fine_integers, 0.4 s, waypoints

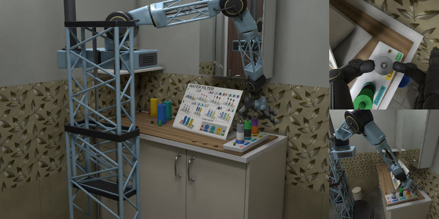R 694 -407 996, 55 19 -81, 39 -92 5, 35, tips 0 -31 158, 30 108 171, 0 28 160, -30 106 172. Base. Camera -1356 -1179 1493, 81 54 -20, 56 -83 0
69427,-40669,99582,-28546,-6079,-9396,3522,0,-3094,15763,3035,10760,17059,0,2758,16042,-3034,10618,17152,0,0,0

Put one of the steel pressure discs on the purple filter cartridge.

69432,-40660,99550,-28545,-6077,-9394,4950,0,-3819,15854,3034,11560,16559,0,3478,16017,-3034,11700,16327,0,0,4
